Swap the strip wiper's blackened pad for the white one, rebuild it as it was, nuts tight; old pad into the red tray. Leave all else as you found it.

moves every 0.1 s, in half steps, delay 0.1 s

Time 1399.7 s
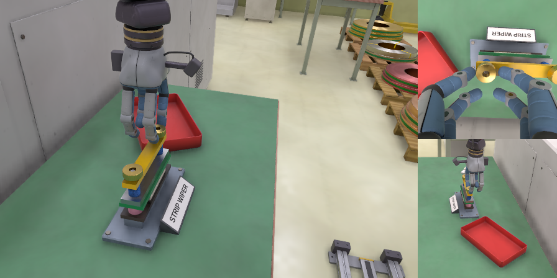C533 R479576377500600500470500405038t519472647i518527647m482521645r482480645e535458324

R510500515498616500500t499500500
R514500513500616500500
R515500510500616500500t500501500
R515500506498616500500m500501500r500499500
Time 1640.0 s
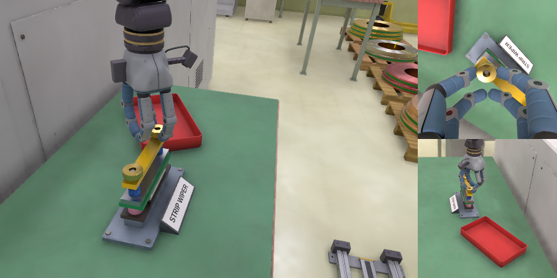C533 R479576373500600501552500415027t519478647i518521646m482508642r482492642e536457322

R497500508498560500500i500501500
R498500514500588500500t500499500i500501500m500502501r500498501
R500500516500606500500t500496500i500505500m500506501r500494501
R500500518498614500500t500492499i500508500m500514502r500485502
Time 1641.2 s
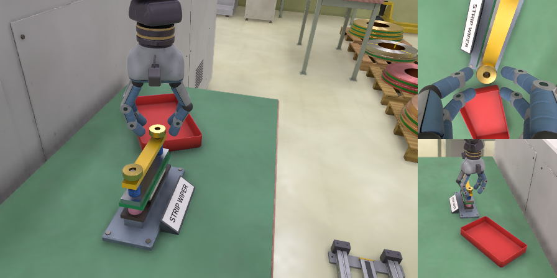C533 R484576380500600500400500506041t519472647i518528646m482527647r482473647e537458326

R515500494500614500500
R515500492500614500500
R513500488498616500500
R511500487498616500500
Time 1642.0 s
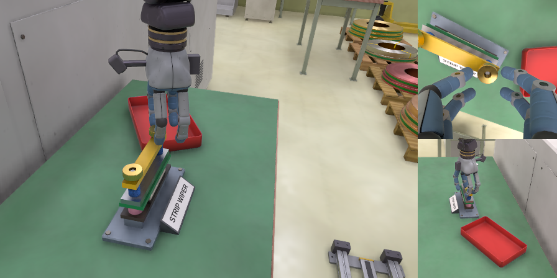C533 R488576377499600500472500596041t519472647i518528646m482528647r482473647e540455323

hold
Rt500503500i500497500m500497500r500503500
Rt500507500i500494500m500495500r500505500
Rt500505500i500490500
Rt500505500i500496500m500495500r500505500
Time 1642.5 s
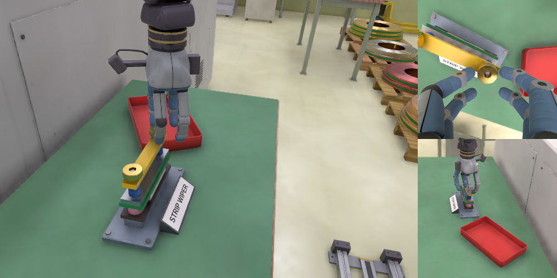C533 R488576377499600500471500596030t519477647i518523646m482524647r482476646e540455323

Rt500505500i500496500m500495500r500505500
Ri500501500m500495500r500505500
Rt500502499i500495499m500497499r500503499
Rt500506497i500488496m500492497r500508497
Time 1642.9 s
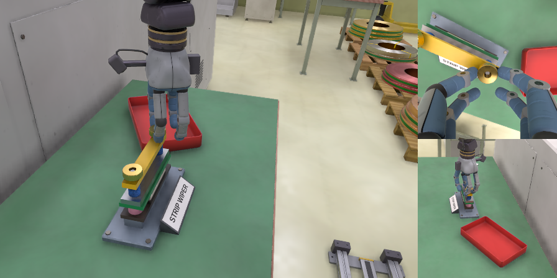C533 R488576377499600500471500596027t519480647i518523647m482519646r482481646e540455323

Rt500510496i500481494m500487495r500513495
Rm500488495r500512495
R500500500500496500500t500512497i500481494m500490497r500510497
R500500502500486500500t500512496i500482494m500495499r500505499
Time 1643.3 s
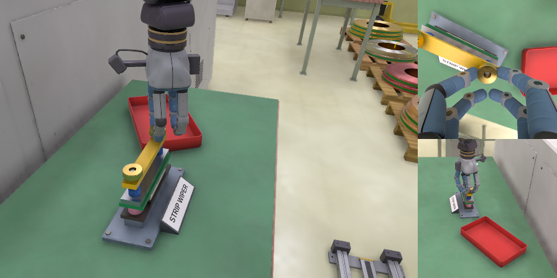C533 R487576377499600500470500596024t519480646i518521646m482507642r482493642e540455323

R498500504500470500500
R497500506500450500500t499510497i500483495m500499500r500501500
R495500509500428500500t499508497i500486495m500502500r500498500
R493500511502410500500t499507498i500489497m500504501r500496501
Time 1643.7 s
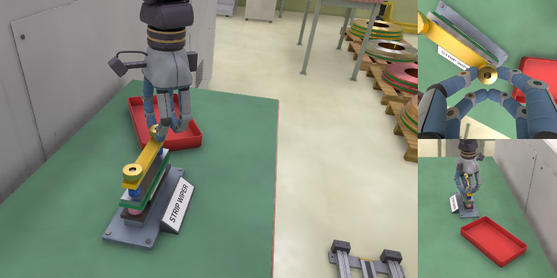C533 R487576378500600500441500581024t519480647i518520647m482507643r482493643e539456324

R489500511502400500500t499506498i500491497m500505502r500495502
R485500508502396500500t499505498m500505502r500495502
R485500508502394500500t499506498i500490497m500502501r500498501
R484500504500394500500t500508498i500489497m500499500r500501500
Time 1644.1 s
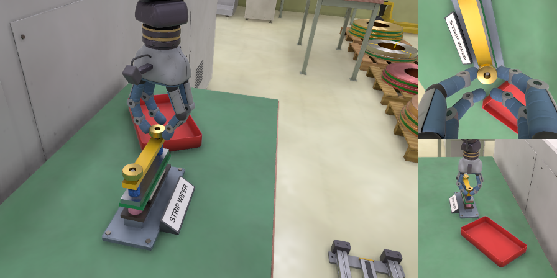C533 R484576380500600500403500523025t519479647i518521646m482512644r482488644e538457325

R484500500500394500500t500509497i500488496m500497499r500503499
R484498500502394500500t500511496i500486495m500495498r500505498
R485500496502394500500t499509497i500489497m500498499r500501499
R487500491500396500500t499507498i500491498m500502501r500498501
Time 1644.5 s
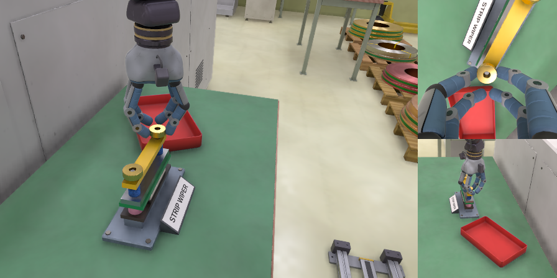C533 R482576380500600500408500460024t520480647i518520646m482509643r482491643e536458326

R485498492500396502500m500503501r500497501
R488500487500394502500t499506498i500492497m500504501r500496501
R492500485502394502500
R494500485502396500500m500501500r500499500
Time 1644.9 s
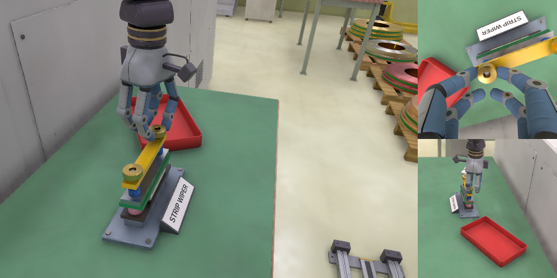C533 R479576377500600500467500406025t519479647i518520646m482512644r482488644e535458325

R498498484502396500500t500508498i501491498m500499500r500501500
R498500484500394500500t500511496i501487496m500495498r500505498
R502500484500404500500t500512495i501485495m500494497r500507497
R505500487500422500500t499507497i501491497m500500499r500501500
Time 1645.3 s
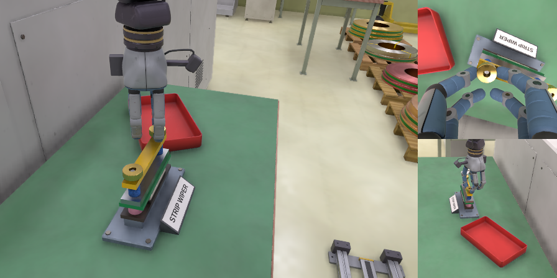C533 R479576374500600500537500407025t520479647i518520647m482509643r482491643e536457323

R503500492500446500500t499508497i501490497m500502501
R502500496500474500500t499510497i501488496m500501501r500499501
Rt499511497i501487496m500498500r500501499
Rt499510497i501489496m500499500r500501499
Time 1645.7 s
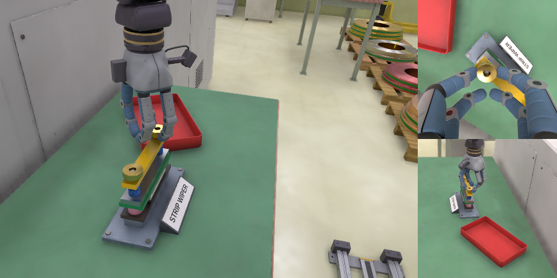C533 R480576373500600500558500418024t519480647i518520646m482509643r482491643e536457322

R500500500500500500500i501487495m500498499r500502499
R500500500500502500500t500505498i500494498m500499500r500500501
R500500500500508500500t501500500i500500501m500501500r500499501
R498500502500520500500t500499500i500501500
R496500504500536500500m500503500r500498500
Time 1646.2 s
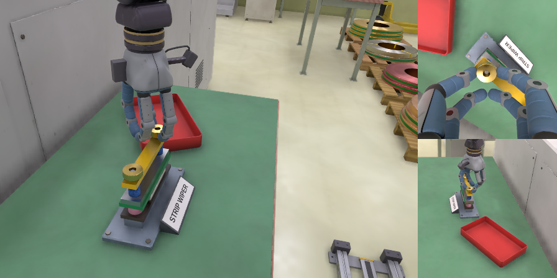C533 R479576373500600500552500415027t519478647i518521647m482509643r482491643e536457322

R497500508500560500500t500499500i500501500r500498500
R497500512498588500500i500501500m500503501r500497500
R498500516498606500500t500495500i500505500m500506501r500494501
R500500518498614500500t500492499i500507499m500513502r500486502
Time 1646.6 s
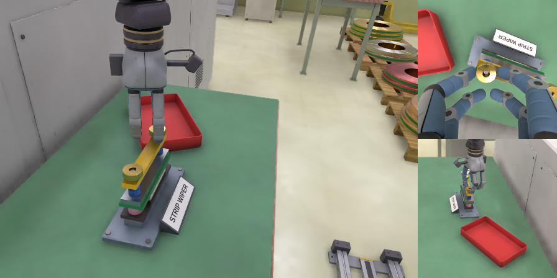C533 R479576376500600500500500400030t519476647i518523647m482512643r482488643e535458324

R504500518500616500500t500494500i500506500m500514503r500486503
R510502515500616498500t500498500i500503500r500488502
R512502513500616498500t500502500m500507502
R514500513498616500500r500496501
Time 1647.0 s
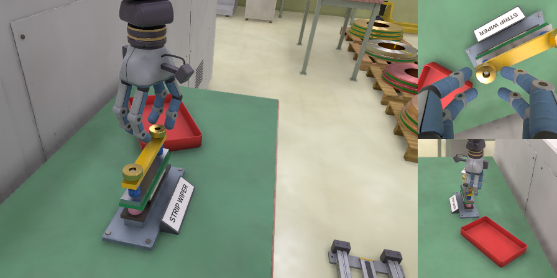C533 R480576379500600500427500431041t519471647i518528647m482526646r482474646e536458325

R515500510498616500500
R517500506500616500500
R516500500500616500500
R518500498500616500500
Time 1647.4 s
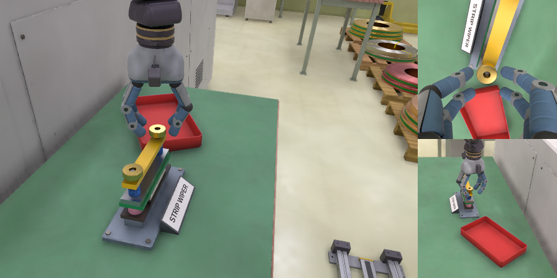C533 R483576380500600500400500496040t519472647i518528647m482527647r482472647e537458326

R517500494498616500500
R515500492498616500500
R513500488500616500500
R511500487500616500500
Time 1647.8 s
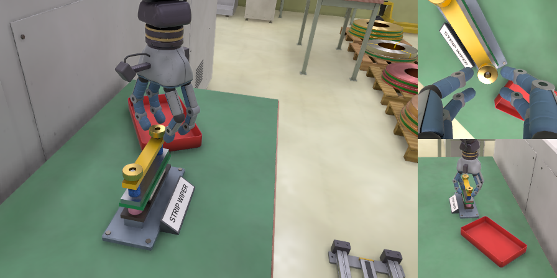C533 R487576379500600500436500577040t519472647i518528647m482528647r482472647e539456324

R508500483498616500500
R504500483498616500500
R500500482498616498500
R496500482498616498500
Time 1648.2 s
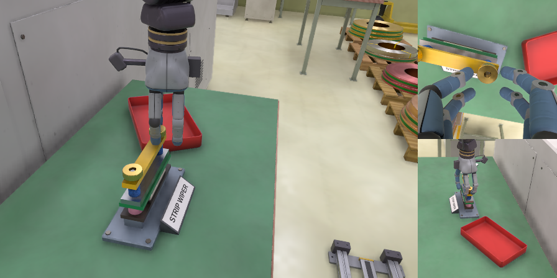C533 R488576376500600500501500600040t519472647i518528647m482528647r482472647e540455323

R494500485500616500500
R490500485500616500500
R486500487500616500500
R485502490498616500500
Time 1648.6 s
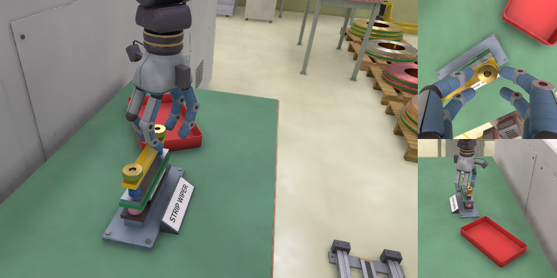C533 R486576372500600500574500568040t519472647i518528647m482528647r482472647e540455321

R485500494498616500500
R483500496498616500500
R482500500500616500500
R482500504500616500500
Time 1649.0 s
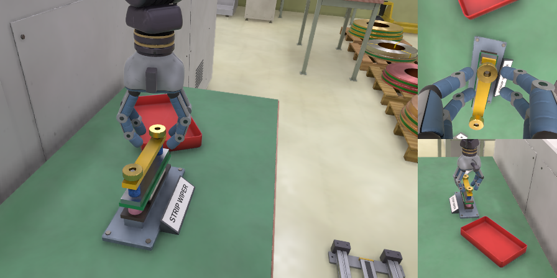C533 R483576371500600500599500483040t519472647i518528647m482528647r482472647e538455321

R487500506498592500500
R492500503498548500500
hold
hold
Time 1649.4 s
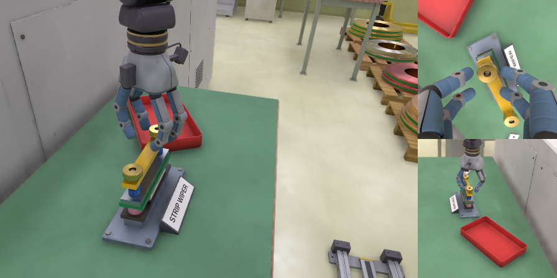C533 R481576372500600500583500445040t519472647i518528647m482528647r482472647e537456322

hold
Rt500503500i500497500m500496500r500504500
Rt500505500i500495500m500495500r500505500
Ri500495500m500495500r500505500
Rt500505500i500495500m500495500r500506500
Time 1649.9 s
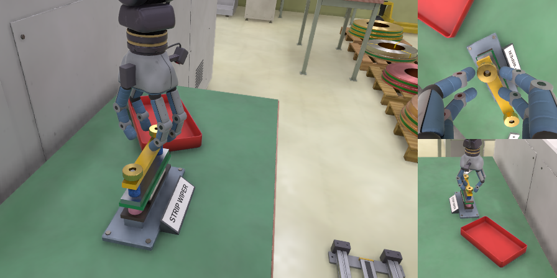C533 R481576372500600500583500445032t519476647i518524647m482524647r482476647e537456322

Rt500505500i500495500m500495500r500505500
Rt500502500i500498500m500498500r500502500
Rt500504499i500493498m500494498r500506498
Rt500508497i500487496m500489496r500511496
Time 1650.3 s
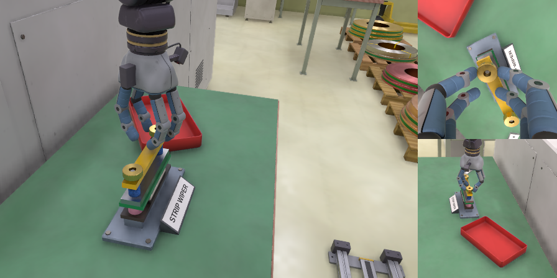C533 R481576372500600500584500445027t519479647i518522647m482519646r482481647e537456322

Rt500511496i500483494m500485494r500515494
hold
R502500500500496500500t500513496i500482494m500492497r500508497
R502500500500486500500m500496499
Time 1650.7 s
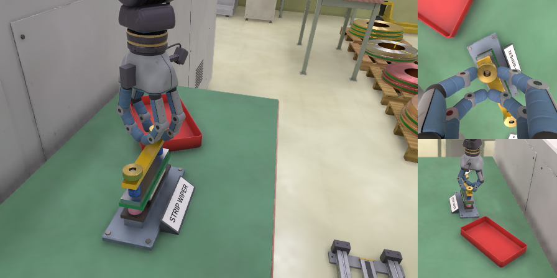C533 R481576372500600500584500446024t519480646i518520646m482507641r482493642e537456322

R504500498500470500500
R508500497502450500500t500511496i500484494m500498499r500503499
R512500497502426500500t499510496i500485495m500499500r500501500
R516500498502402500500t499508497i500487496m500501501r500499501
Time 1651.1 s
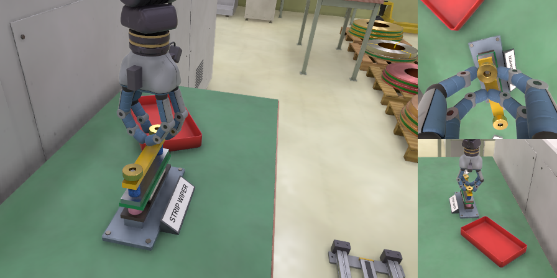C533 R482576371500600500597500476024t520480646i518520646m482507642r482493642e538456321

R516500500500388500500i500489496m500502501r500498501
R516500502500382500500t499508498i500489497m500502501
R515498506502382500500m500502501r500498501
R516498512502380500500
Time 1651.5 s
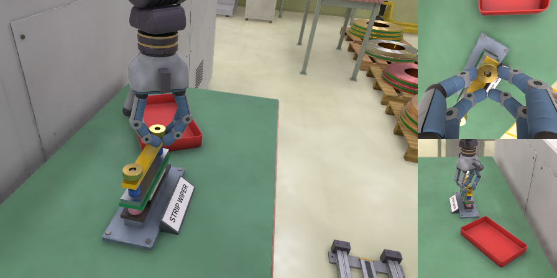C533 R486576372500600500585500553025t519481647i518521647m482509643r482492643e539455321

R512500515500380500500
R510500515500382500500t500505498i500490497m500502501r500498501
R508500515500382500500t499504498i500493498m500504501r500496501
R502500518502380502500t499503499i500494499m500505502r500495502
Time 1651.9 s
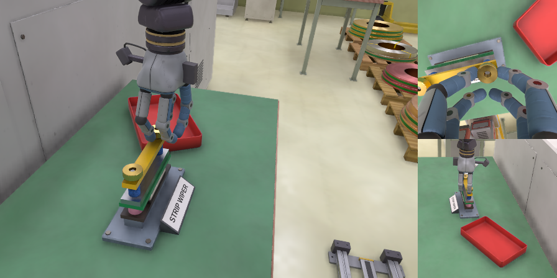C533 R488576375500600500519500598025t519480647i518521647m482511644r482490644e540455322

R496500519500380500500i500494498m500505501r500495501
R496500517502382500500t500506498i500491497m500499500r500501500
R492500515502382500500t500508497i500488496m500495498r500505498
R489500513502380500500t500509497i500487496m500493498r500507498
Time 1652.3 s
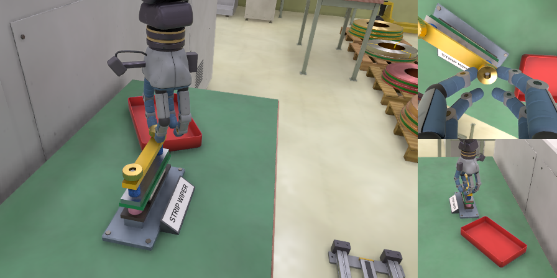C533 R487576378500600501440499580025t519480647i518521647m482512645r482488645e539456324

R485500512500380500500t500509497i500486496m500494498r500506498
R485500508500382500500i500487496m500498499r500503499
R485500508500382500500t499507498i500489497m500501500r500499500
R482500502502382500500t499505499i500493498m500505502r500495502
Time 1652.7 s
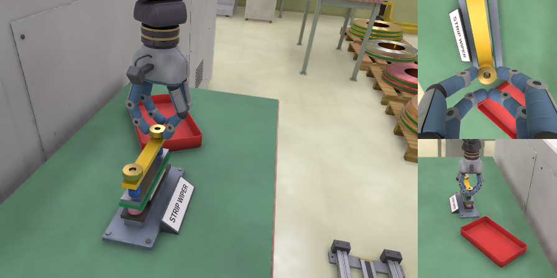C533 R484576380500600500401500511024t519480647i518520647m482508643r482492643e537458326

R482498498502380502500m500505502
R483500494502380502500t499505498i500495498m500505501r500495501
R485500490500382500500t499504499m500504501r500496501
R484500488500382500500i500496499
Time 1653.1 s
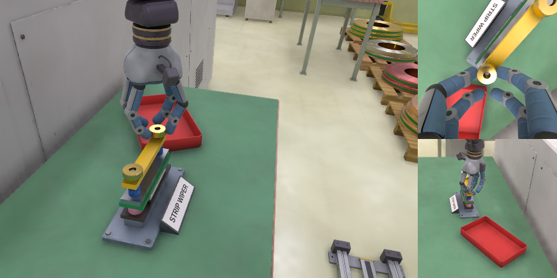C533 R480576379500600500425500434025t519479647i518521647m482513645r482487645e536458325

R488500485500382500500t500506498i500492498m500499500r500501500
R492500483502380502500t500511496i500487496m500493497r500507497
R498500482502382502500
R502498482502382500500t499510497i500488496
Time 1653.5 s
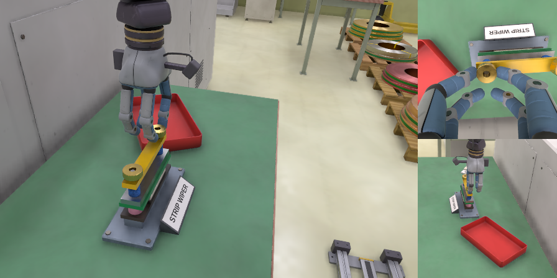C533 R479576376500600500498500400024t520479647i518519647m482510643r482491643e535458324

R500498484500394500500t499509497i501489497m500499500r500501500
R503500488500414500500i501490497m500501501r500499501
R503500492500444500500t499508497i501491497m500502501r500498501
R501500494500474500500i501491497m500502501r500498501
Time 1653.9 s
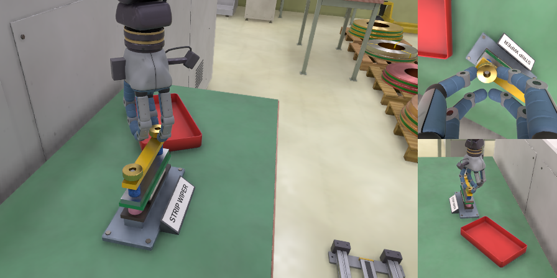C533 R479576373500600500555500417024t519479647i518520647m482509643r482491643e536457322

Rt499507498i501492497m500503501r500497501
Rt499507498i501493498
Ri501492497m500500501r500499500
R500500500500502500500t500504499i500496499m500499500r500501500
R500500502500508500500t501500500i500499500
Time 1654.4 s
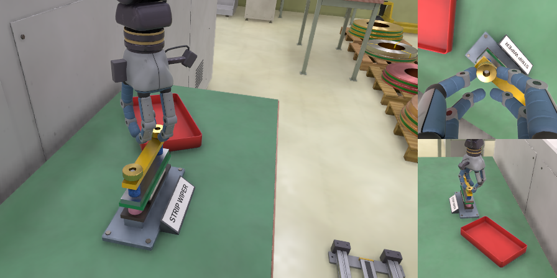C533 R480576373500600500558500418025t519479647i518520646m482511644r482489644e536457322

R498500504500520500500i500501500m500500499r500501500
R496500504500536500500t500499500m500501500r500499500
R497500508500558500500i500501500m500502500r500498500
R497500512500584500500t500499500i500501500m500502500r500497500
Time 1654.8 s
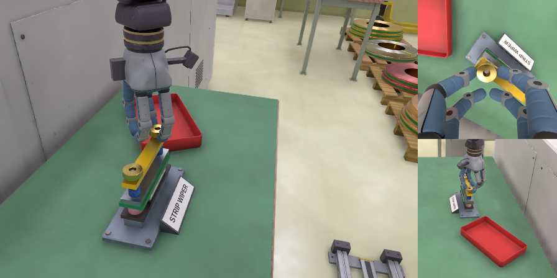C533 R479576374500600500542500409028t519477647i518521647m482511644r482490644e536457323

R500500516498602500500t500495499i500505499m500506500r500494500
R500500516498610500500t500493500i500507500m500513502r500487502
R504500516498610500500i500506500m500514502r500486502
R506502515500610498500t499498500i500503500m500511502r500489502
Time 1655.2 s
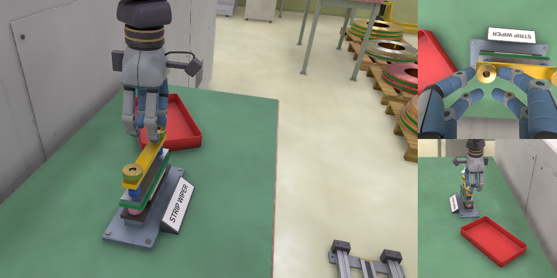C533 R479576377500600500473500404038t519472647i518526646m482519645r482481645e535458325

R510502515500612498500t499501499m500506501r500494501
R512502513500612500500m500503501r500497501
R515498508500610500500t500501500
R515500504498610500500
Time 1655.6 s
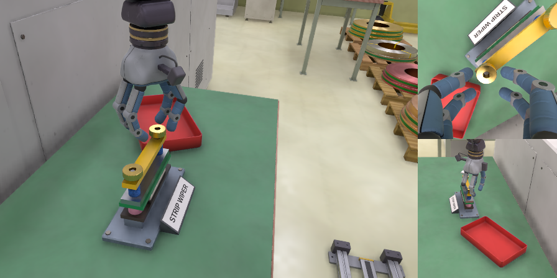C533 R481576380500600500413500451040t518472646i518528646m482527646r482473646e536458326

R516500502498610500500m500501500r500499500
R518500500500610500500
R518500498500610500500
R515500494498612500500
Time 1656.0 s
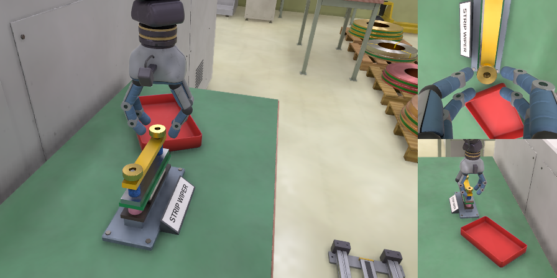C533 R484576380500600500403500525040t518472647i518528646m482528647r482472647e538457325

R513500490498612500500
R511500489500610500500
R507500489500586500500
R503500494500546500500
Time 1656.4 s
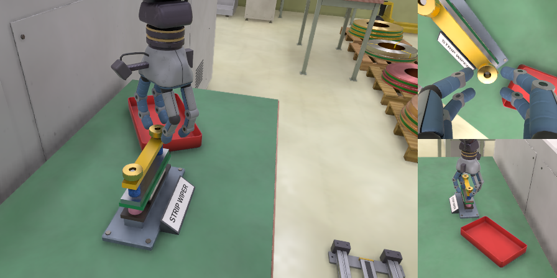C533 R487576378500600501448499585040t518472647i518528646m482528647r482472647e540456324

hold
hold
hold
Rt500504500i500497500m500497500r500504500
Rt500505500i500493500m500493500r500505500
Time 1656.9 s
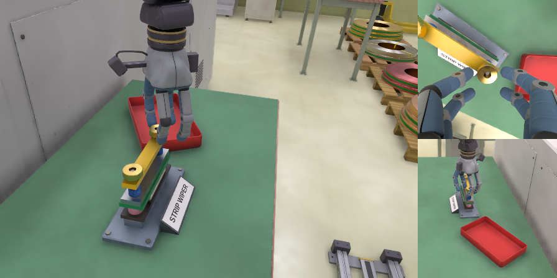C533 R487576378500600501458499591040t518472647i518528646m482528647r482472647e540456324

Rt500505500i500495500m500495500r500505500
Rt500505500i500495500m500495500r500505500
Rt500505500i500495500m500495500r500505500
Rt500501500i500499500m500499500r500501500
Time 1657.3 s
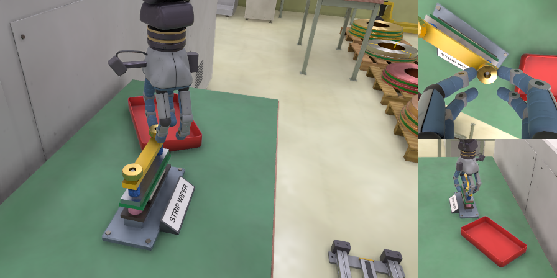C533 R487576378500600501458499591028t518478647i518522646m482522647r482478647e540456324

Rt500505498i500493498m500494498r500506498
Rt500509497i500487496m500489496r500511496
Rt500512495i500483494m500485494r500515494
Rt500511496i500484494m500489496
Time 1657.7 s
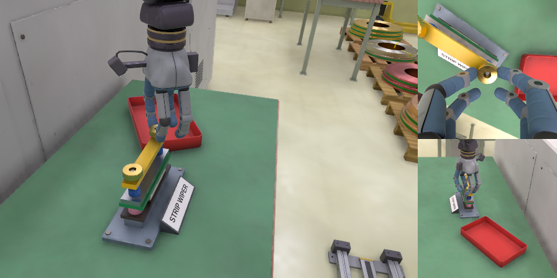C533 R487576378500600501458499591025t518480646i518521646m482514644r482486644e540456324

R500500500500496500500t500513496i500482494m500492498r500508498
R500500502500486500500
R498500504500468500500
R497500506500450500500t500511496i500483494m500498499r500502499
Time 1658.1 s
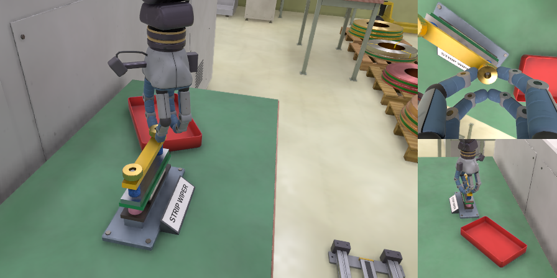C533 R487576378500600501452499588024t519480647i518520646m482507642r482493642e540456324

R493500509500428500500t500509497i500486496m500501500r500499500
R489500509500406500500t499507498i500489497m500503501r500497501
R485500508500390500500t499506498i500491497m500505502r500495502
R485498508502386500500m500505502r500495502
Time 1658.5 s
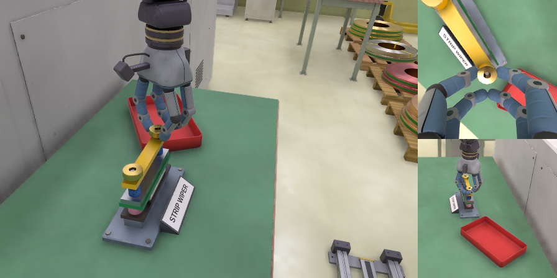C533 R485576379500600500414500550024t519481647i518520647m482508643r482492643e538457325

R485498506502386500500t499506498i500492497
R484500502502386500500
R482500498502384502500t499508497i500490497m500499499r500501499
R483500494500384502500m500498499r500502499
